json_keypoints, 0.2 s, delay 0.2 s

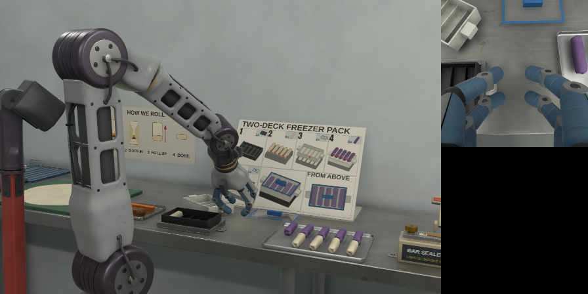R 737 -108 78, 58 0 -81, 1 -100 0, 26, tips 18 -21 147, 18 21 147, -18 21 147, -18 -20 146. Base. Camera -554 -595 432, 91 38 -14, 39 -92 3
{"arm": {"points": [666.7, -107.8, 175.1, 736.5, -84.9, 77.6, 736.8, -130.5, 77.7], "thumb": [18.4, -20.6, 146.8], "index": [18.4, 21.0, 146.7], "middle": [-18.4, 20.8, 146.5], "ring": [-18.4, -20.4, 146.3]}, "base": [0.0, 0.0, 0.000]}

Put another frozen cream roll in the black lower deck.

{"arm": {"points": [658.3, -205.8, 173.5, 728.7, -191.3, 74.7, 728.4, -236.6, 78.3], "thumb": [18.4, -20.1, 146.7], "index": [18.4, 20.4, 146.6], "middle": [-18.4, 20.3, 146.5], "ring": [-18.4, -20.4, 146.2]}, "base": [0.0, 0.2, 0.000]}
